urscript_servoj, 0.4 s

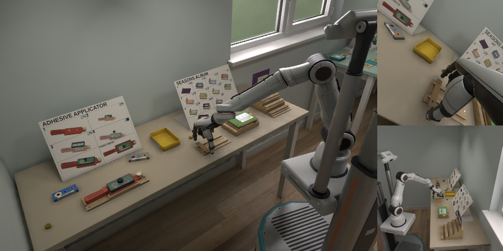R joints -67 18 107 -61 46 72, 391 527 39, 3 1 -100, 96 29 3, 81, tips 21 -4 177, 22 136 178, 9 62 105, -14 57 94, -30 55 84. Torso joints 378. Base. Camera -716 944 924, 80 -25 -54, -32 -95 -4
servoj([-1.1608, 0.3056, 1.8592, -1.0583, 0.7967, 1.2551])
rq_move(103)
set_thumb([0.021, -0.004, 0.177])
set_index([0.022, 0.136, 0.178])
set_middle([0.009, 0.062, 0.105])
set_ring([-0.014, 0.057, 0.094])
set_little([-0.030, 0.055, 0.084])
set_torso([0.378])
set_base([0.000, 0.000, 0.0000])

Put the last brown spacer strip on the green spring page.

servoj([-1.1607, 0.3295, 1.8610, -1.0733, 0.7865, 1.2764])
rq_move(104)
set_base([0.000, 0.000, 0.0001])
